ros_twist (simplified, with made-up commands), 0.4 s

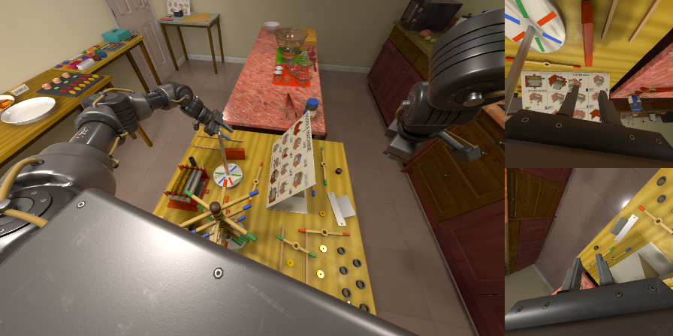R 547 -222 419, 41 -29 -86, -81 32 -49, 26. L 647 361 192, 27 -60 -75, 96 18 20, 36. Base. Head 22 54. Camera 118 28 759, 55 22 -81, 37 -93 0

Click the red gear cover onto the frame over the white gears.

right_twist: {linear: {x: 0.000, y: 0.000, z: 0.000}, angular: {x: 0.00, y: 0.00, z: 0.00}}
right_gripper: {position: 0.026}
left_twist: {linear: {x: 0.012, y: -0.002, z: -0.070}, angular: {x: -0.24, y: 0.33, z: 0.33}}
left_gripper: {position: 0.036}
cmd_vel: {linear: {x: 0.000, y: 0.000}, angular: {z: 0.000}}
head: {pan: 0.00, tilt: 0.00}
